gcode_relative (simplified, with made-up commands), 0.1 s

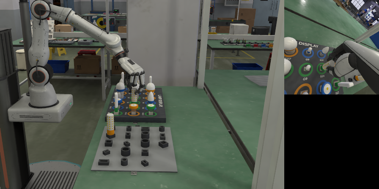R 590 0 132, -2 0 -100, 87 -49 -2, 21, tips 21 43 177, 35 85 179, 8 86 177, -14 61 79, -31 60 72. Base. Camera 678 -1632 662, -3 95 -32, 100 3 1

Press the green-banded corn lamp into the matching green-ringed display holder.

G91 G1 X0.0 Y0.0 Z0.0 A0.0 B0.0 C0.0 S21.5
M100 (index) 0.2 2.1 0.1
M100 (middle) 0.0 2.1 0.1
